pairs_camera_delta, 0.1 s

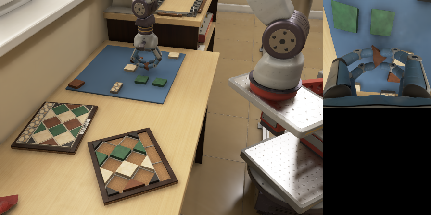R -62 -174 1311, 1 81 59, -99 -6 10, 13, tips 18 -15 130, 18 14 131, -18 13 131, -18 -14 131. Base. Camera 670, 0 -81 -59

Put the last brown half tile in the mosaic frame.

position x=-6 y=+7 z=-35 rotation rx=-0.1 ry=-7.9 rz=-5.8 grip=-13 thumb thumb_x=+0 thumb_y=+2 thumb_z=-1 index index_x=+0 index_y=-4 index_z=-1 middle middle_x=+0 middle_y=-4 middle_z=-2 ring ring_x=+0 ring_y=+4 ring_z=-2 | base forward=+0 left=+0 turn_left=+0.0
